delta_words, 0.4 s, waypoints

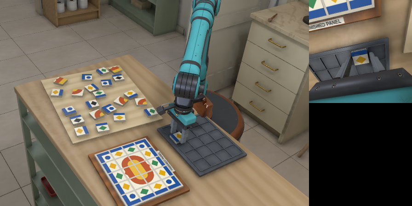R 173 929 1053, 0 100 0, -54 0 84, 53. Camera 1824, 5 60 80, 100 -9 0

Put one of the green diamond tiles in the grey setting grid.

R left 6 up 29 away 8 cw 6
